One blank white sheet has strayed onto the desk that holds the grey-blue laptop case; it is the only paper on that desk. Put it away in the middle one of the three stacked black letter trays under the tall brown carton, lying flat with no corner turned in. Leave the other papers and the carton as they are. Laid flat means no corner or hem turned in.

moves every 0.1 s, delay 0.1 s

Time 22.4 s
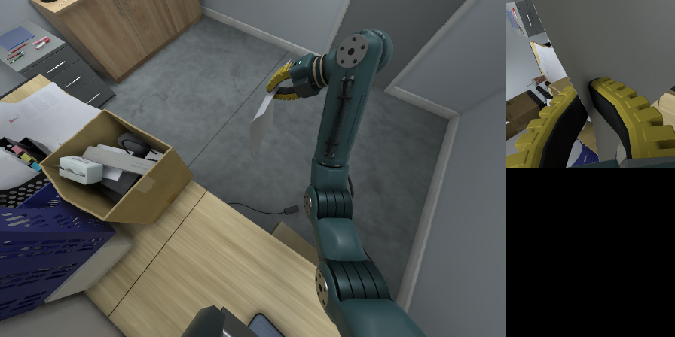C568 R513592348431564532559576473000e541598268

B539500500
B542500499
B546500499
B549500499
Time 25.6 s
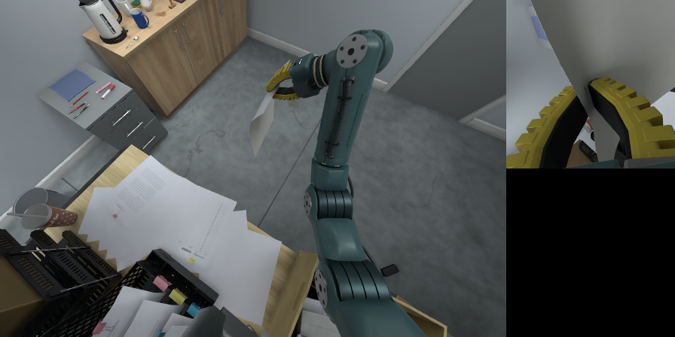C568 R513592348431564532559576473000e541599267

B548501499
B544502499
B540501500
B536500500
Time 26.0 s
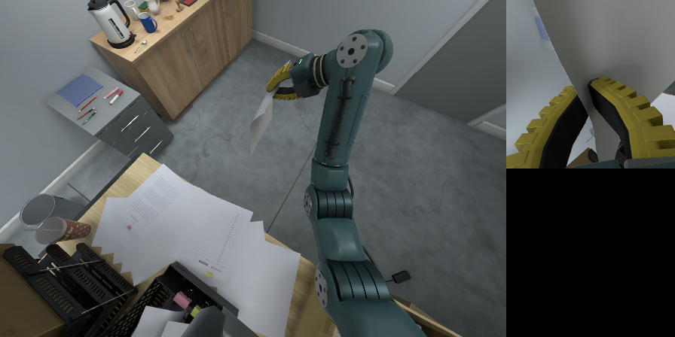C568 R512592348431564532559576473000e541598268

B532501499
B529501499
B525501500
B521501500
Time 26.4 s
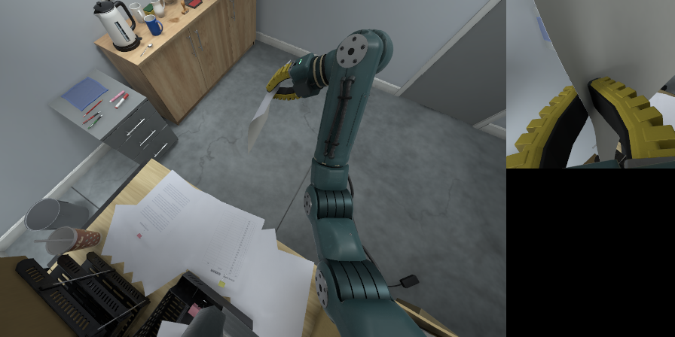C568 R512593348431565532559576473000e541598268

B516500500
B512500500
B507500500
B503500500
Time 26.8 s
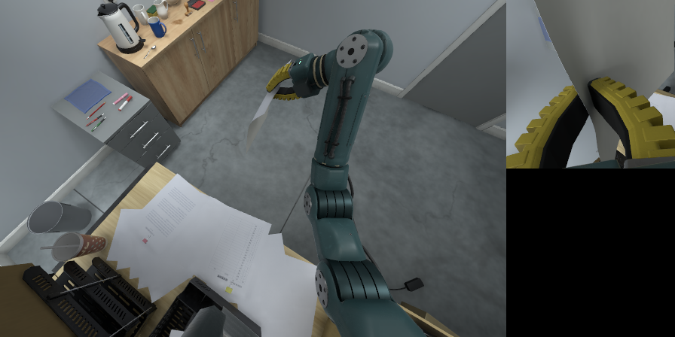C568 R513592348431565532559576473000e541598268

B502501501
B503500504
R499500500 B506500508
B509501511
